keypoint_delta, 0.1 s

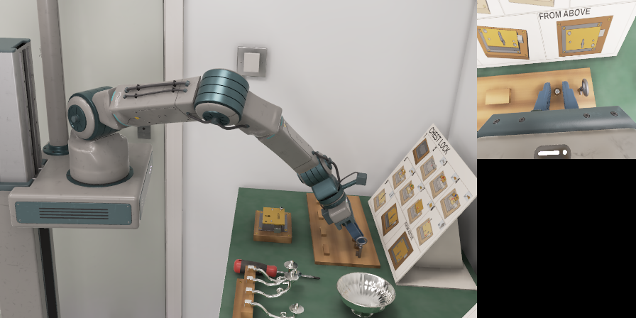R 338 737 1263, 59 81 -3, -6 0 -100, 21. Base. Camera 779, 2 39 92, 100 -4 0

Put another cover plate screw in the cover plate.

R498506501503499498503498498 B500500500
